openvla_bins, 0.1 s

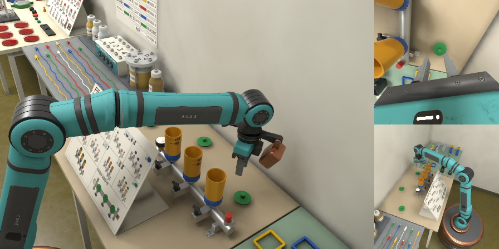R 170 133 1087, -6 79 60, 46 -51 72, 35. Base. Camera 901, 5 -79 -61

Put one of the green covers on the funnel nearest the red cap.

131 140 137 130 107 112 74 128 128 128
